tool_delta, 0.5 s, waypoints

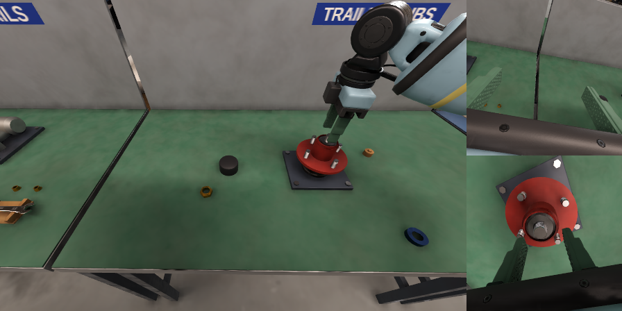R 242 272 358, 0 100 1, -18 1 -98, 49. L -441 38 132, 11 38 92, 99 -2 -11, 110. Base. Camera 427, 0 71 70, 100 0 0

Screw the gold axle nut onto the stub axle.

R407543491501500429500 L500501499 B500500500
